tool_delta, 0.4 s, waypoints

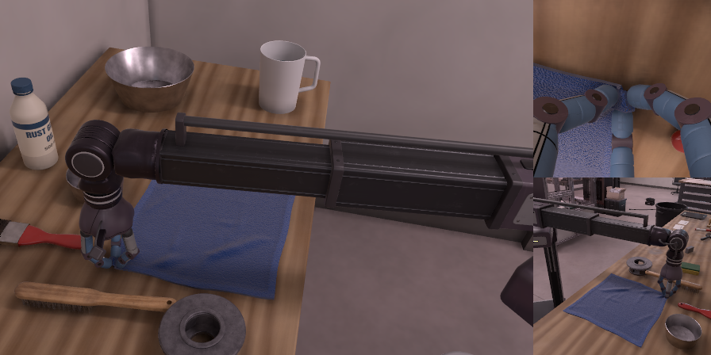R -218 715 600, 0 100 0, -91 0 42, 10, tips 0 -13 148, 11 7 147, -11 7 148. Camera 733, 5 64 77, 100 -8 0

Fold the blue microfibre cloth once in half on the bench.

R501501501500500500515t500526484i468481475m532482475
